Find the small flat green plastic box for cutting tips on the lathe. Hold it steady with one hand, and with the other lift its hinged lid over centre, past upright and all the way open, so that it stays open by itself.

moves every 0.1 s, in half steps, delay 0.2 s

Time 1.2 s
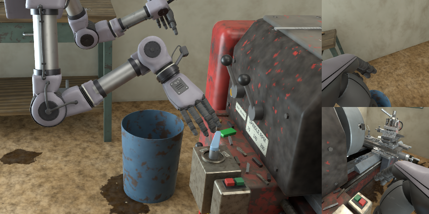C526 R535634517542589517548494412096t515488623i526605624m505606625r484606622l460602603e431633520 L521634726545589505510500401096t515512623i526395624m505394625r484394622l460398603e433630673

hold
B497502495
B491507482
B482514465
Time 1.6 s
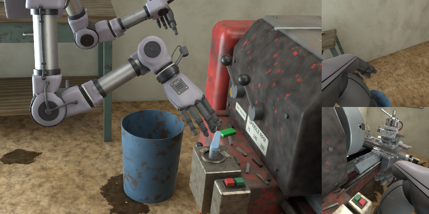C526 R534634517542589517548494412096t515488623i526605624m505606625r484606622l460602603e431633520 L521634726545589505510500401096t515512623i526395624m505394625r484394622l460398603e433630673

B475521449
B470526440
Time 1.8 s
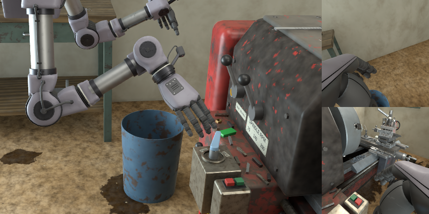C526 R529634514543589515545494411096t515488623i526605624m505606625r484606622l460602603e428633520 L523634723546589504507500400096t515512623i526395624m505394625r484394622l460398603e433630674

B467528435
B468526437
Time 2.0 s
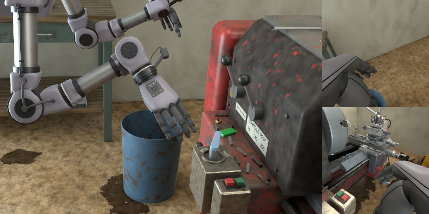C526 R515634508544589512537494407096t515488623i526605624m505606625r484606622l460602603e416633522 L526634717546589500499501400096t515512623i526395624m505394625r484394622l460398603e433630675

B472523444
B479518457
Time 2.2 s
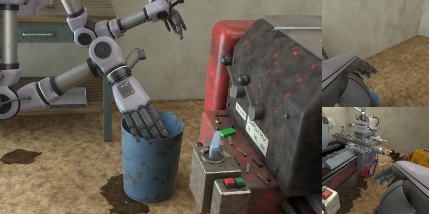C526 R497634503545589508528494404096t515488623i526605624m505606625r484606622l460602603e401633526 L529634710545589496489501401096t515512623i526395624m505394625r484394622l460398603e432630677

B487511473
hold
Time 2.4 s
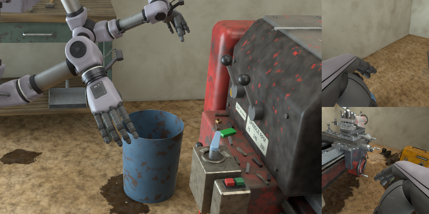C526 R482634500546589504520494402096t515488623i526605624m505606625r484606622l460602603e387633531 L531635703545589492481501402096t515512623i526395624m505394625r484394622l460398603e432630678

hold
hold
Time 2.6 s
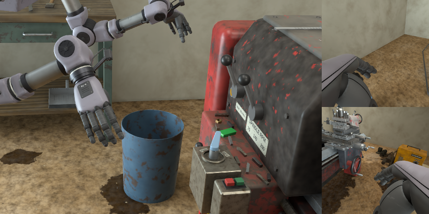C526 R477634499546589502516494402096t515488623i526605624m505606625r484606622l460602603e380633534 L532634701544589490477501403096t515512623i526395624m505394625r484394622l460398603e432630679

hold
hold
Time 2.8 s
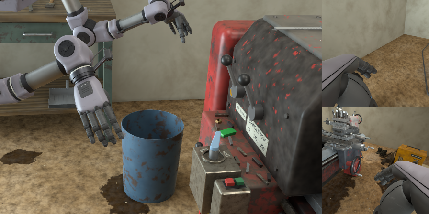C526 R478634499546589502517494402096t515488623i526605624m505606625r484606622l460602603e380633535 L532634700545589490478500403096t515512623i526395624m505394625r484394622l460398603e432630679

hold
hold
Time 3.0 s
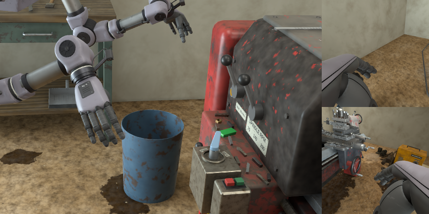C526 R478634499546589502517494402096t515488623i526605624m505606625r484606622l460602603e381633534 L532634701545589490478501403096t515512623i526395624m505394625r484394622l460398603e432630679

hold
Rm500491500r500498500
Rm500470494r502475500l502490504
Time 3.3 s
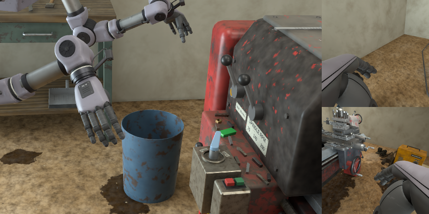C526 R478634499546589502517494402096t515488623i526605624m505606625r484606622l460602603e381633535 L532634700545589490478500403096t515512623i526395624m505394625r484394622l460398603e432630679

Rm500448474r505445484l508461504
Ri500499500m500450454r504442458l512440482
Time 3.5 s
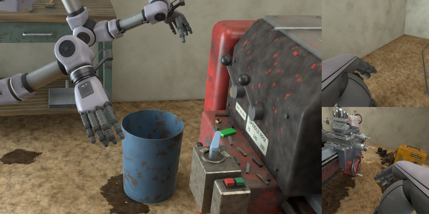C526 R478634499546589502517494402096t515488623i526605624m505604625r484606622l460602603e381633535 L532634700545589490478501403096t515512623i526395624m505394625r484394622l460398603e432630679

Rm500471458r502464446l510450455
Rr500488466l504478458
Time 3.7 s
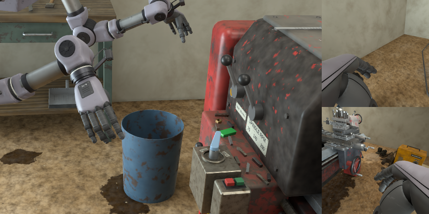C526 R478634499546589502517494402086t515488623i526605624m505572617r487576620l464586609e381633535 L532634700545589490478501403096t515512623i526395624m505394625r484394622l460398603e432630679

Ri500501500m500499492
Rm500500498r500500496l500499494
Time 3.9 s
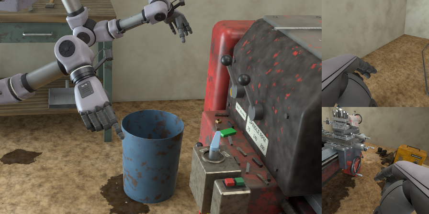C526 R478634499546589502517494402072t515488623i526604625m505545582r489541582l473540585e381633535 L532634700545589490478501403096t515512623i526395624m505394625r484394622l460398603e432630679

Rl500500496 Lt501500500i500499500
Lt520488503i501493497m500496500r500499500
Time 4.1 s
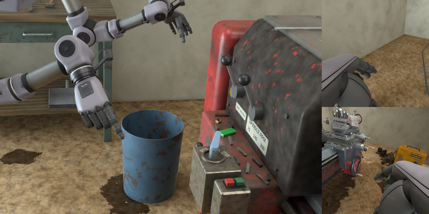C526 R478634499546589502517494402072t515488623i526605624m505544575r489539570l473538564e381633535 L532634700545589490478501403096t515512623i526395624m505394625r484394622l460398603e432630679

Rr500500499 Lt550458495i502483492m500486497r499491497l499498499
Rl500500499 Lt558429477i504469479m500466488r498484494l498491494
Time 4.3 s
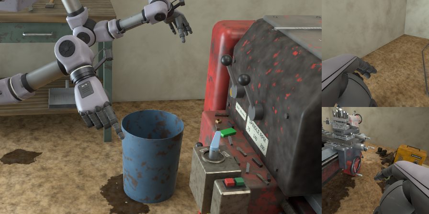C526 R478634499546589502517494402072t515488623i526605624m505544575r489540567l473537562e381633535 L532634700545589490478501403096t515512623i526394624m505394625r484394622l460398603e432630679

Lt532413458i503471478m500466485r497471483l497485488
Lt492424457m500473483l497485486
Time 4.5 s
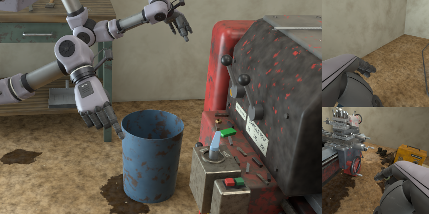C526 R478634499546589502517494402072t515488623i526605625m505544575r489540567l473538560e381633535 L532634700545589490478501403095t539498625i527389622m505388625r484391621l460398603e432630679

Lt478454473m500486488r498486489l498489489
Lr499495495l499495494
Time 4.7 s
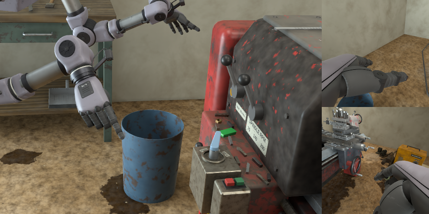C526 R478634499546589502517494402072t515488623i526605625m505544575r489540566l473538560e381633535 L532634700545589490478500403064t580443602i529368609m505362615r482375614l458390597e432630679

Lt493498502i500500499m500509508r500500501
Lt494508511i499510508m500555523r503525514l502509507
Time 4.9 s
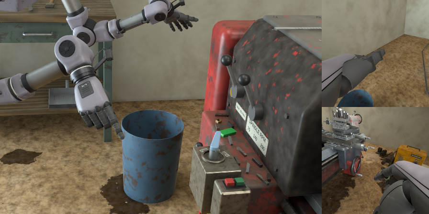C526 R478634499546589502517494402072t515488623i526605625m505544575r489540566l473538560e381633535 L532634700545589490478500403031t565403577i530363604m505350606r481363605l457383591e432630679

Lt489515516i498520514m500600500r507579510l510547514
Lt480519514i498518511m500593455r508597469l516577489
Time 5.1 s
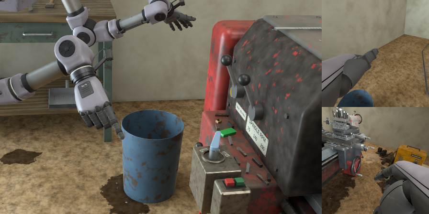C526 R478634499546589502517494402072t515488623i526605625m505544575r489540566l473538560e381633535 L532634700545589490478501403027t559398576i529363604m505350606r481361603l457382590e432630679

Lt480515508i499511506m500552441r505567443l513567455
Lr501523452l506531453
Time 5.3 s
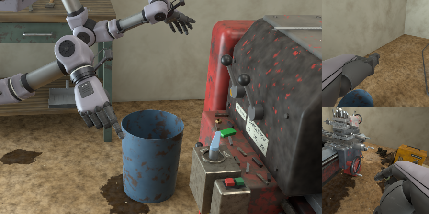C526 R478634499546589502517494402072t515488623i526605625m505544575r489540566l473538560e381633535 L532634700545589490478500403000t554406586i528376615m505409626r484396620l460398603e432630679

Lt494505501i500501500
Lt498502500i500499499m500499494r500500494l500500494
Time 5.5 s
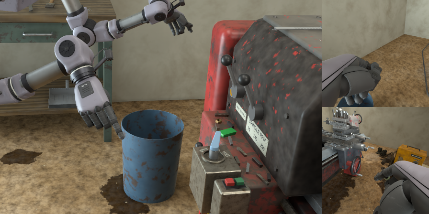C526 R478634499546589502517494402072t515488623i526605625m505544575r489540566l473538560e381633535 L532634700545589490478500403000t539417593i527388622m505460579r489462582l473460582e432630679

R504502502500496500500t500502501i500498501 L500502498500502500500m500499496r500499495l500499496
R517510513500482500500t500505501i499495501 L503506490502506502500t499500501
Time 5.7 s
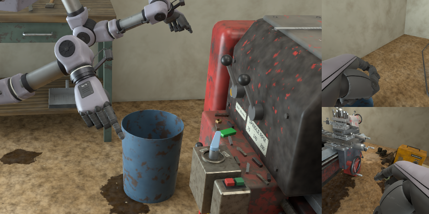C526 R478634499546589502517494402072t515488623i526605625m505544575r489540566l473538560e381633535 L532634700545589490478501403000t534421594i526391623m505461568r489464564l473465558e432630679

R530516529502464500500t500508501i499492501 L503510482504512502500
R544522546502446496500t500510501i499490500 L504514472506520504500
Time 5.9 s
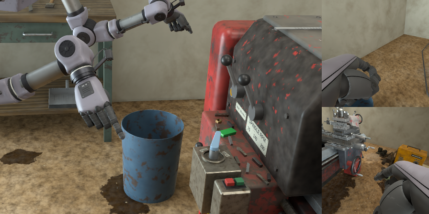C526 R478634499546589503518494402072t515488623i526605625m505544575r489540566l473538560e380633535 L532634700545589490477501403000t533422594i526393624m505460565r489463561l473464557e432630679

R553524559501434492500t500512501i499490500 L499518466507522507500
R553520567501430486500i499490500 L495520463505522508500
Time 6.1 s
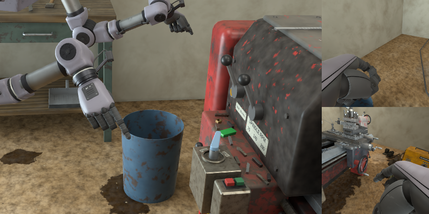C526 R481636502545589509530495405065t515492624i525599626m505544575r489540566l473538560e380633534 L533635698543590489473502404000t532422595i526393624m505460564r489463559l473464555e432630678

R548510572502430478500i499490500 L493520463503522508500
R542502574501430468500t500502498i499490500 L491518463503522510500
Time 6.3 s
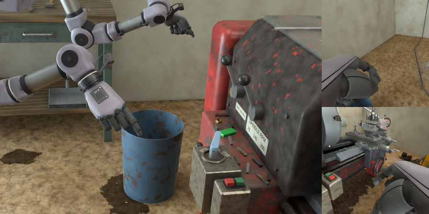C526 R487639509543588520552494415054t515499626i525592626m505544575r489540566l473538560e379633533 L533637695540591489465504406000t532422595i526393624m505460564r489463559l473464555e431631675

R534494571501436460500t500505499i499490500 L489516465501520510500
R531480563502446452500t500508500i500495500 L489516463499520510500
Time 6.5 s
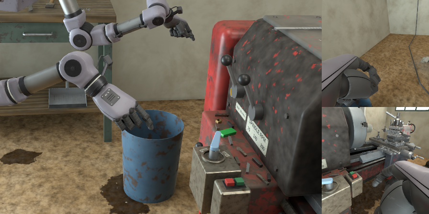C526 R492640517543585531572489431046t515504625i524586626m505544575r489540566l473538560e378632531 L532640691536592487457504410000t532422595i526393624m505460564r489463559l473464555e430632673

R526466548503458442500t500510500i500495500 L489516463499520510500
R520458520501478436500t500510500i500496500 L489516463499520510500
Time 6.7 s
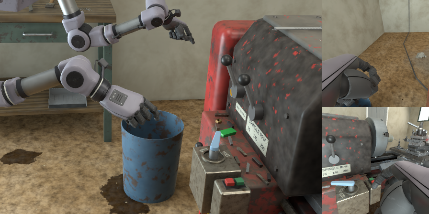C526 R497639525545579542584478450041t515506624i523580626m505544575r489540566l473538560e376631529 L530641687531594485450503413000t532422595i526393624m505460564r489463559l473464555e429632670

R513456487501498438500t500498500i500498500 L489516463499520510500
R504460452501514444500t500508499i499487498m500500498r500500498l500500499 L489516463499522510500
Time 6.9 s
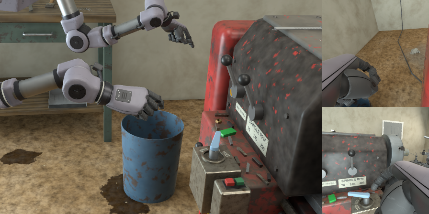C526 R500635532553568551585460465034t515512625i523577626m505544575r489540566l473538560e374630526 L529643682526595483444500417000t532422595i526393624m505460564r489463559l473464555e428633668

R496466429500524454500t499500500i500499500m500500499r500500499l500500499 L491516461497522510500
R488472431497526464500t500504500r500500501l500500501 L491516461497524510500
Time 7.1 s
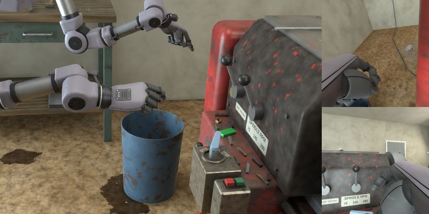C526 R502630531566555552574442466029t515516625i523574626m505544575r489540566l473538560e372629523 L527645678521596481438498422000t532422595i526393624m505460564r489463559l473464555e427633665

R485474443497524468500t500501500m500500501r500500501l500500501 L493514463497524508500
R480478452499524470500 L495514463495524508500
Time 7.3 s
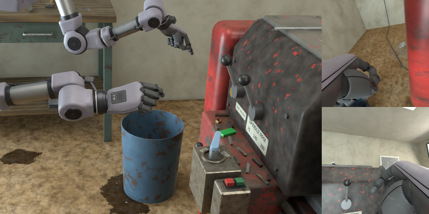C526 R502626523579542545560430461023t515518624i522568625m505544573r489540565l473538559e369626520 L526647674516596479431495428000t532422595i526393624m505460564r489463559l473464555e427633663

R475484458496524474500 L497516462496524506500
R471496467496524478500 L499516462496526504500
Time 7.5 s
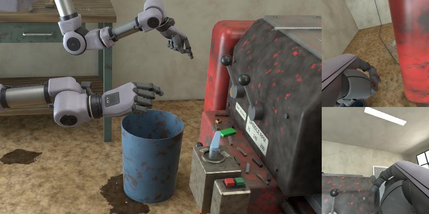C526 R501622516587533537547423457025t515518624i523573626m505544574r489540566l473538560e367625518 L525648670511597477425492434000t532422595i526393624m505460564r489463559l473464555e426633661

R466510477496528482500 L499516460496526504500
R470520494501534486500 L499514462496526504500
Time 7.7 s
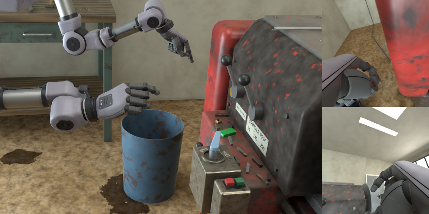C526 R498620511593524529536418454024t515519624i523573626m505544574r489540566l473538560e365625518 L525650666506596474420490442000t532422595i526393624m505460564r489463559l473464555e426633660

R483526507509538489500 L501514462496528502500
R499532518519540494500 L503514462496528500500
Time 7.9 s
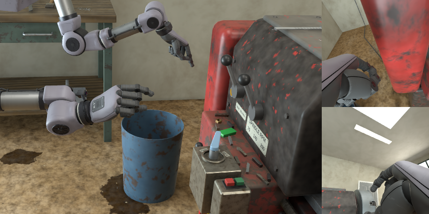C526 R495621508597518519525415453024t515519624i523573626m505544574r489540566l473538560e363625521 L524652661502596472414487450000t532422595i526393624m505460564r489463559l473464555e426633658

R514538527526538500500 L503514462496526500500
R531548537534532507500 L505514460494526498500
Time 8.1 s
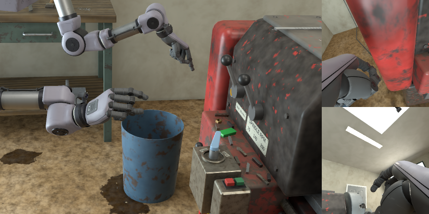C526 R493623508599513505514416447024t515519624i523573626m505544574r489540566l473538560e363629530 L524654657498596471410486460000t532422595i526393624m505460564r489463559l473464555e426632657

R546556548537526509500 L505512458494528496500
R555556561537514513500 L507512460494526496500
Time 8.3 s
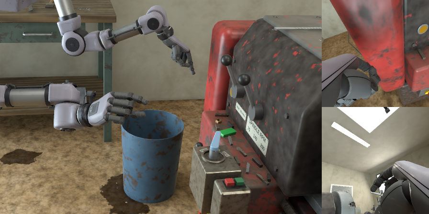C526 R494628510599513492505422438024t515519624i523573626m505544574r489540566l473538560e366632542 L524655652495595470406485469000t532422595i526393624m505460564r489463559l473464555e427632656

R560554569537504515500 L507514460492526495500
R562548569533496515500 L507514460493526493500
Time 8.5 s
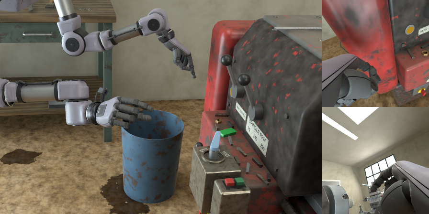C526 R499634515597517484500431427024t515519624i523573626m505544574r489540566l473538560e372635553 L525657648493595469403487479000t532422595i526393624m505460564r489463559l473464555e427632655

R562546571529492512500 L507514460493524491500
R562542573527488510500 L507512460493524491500
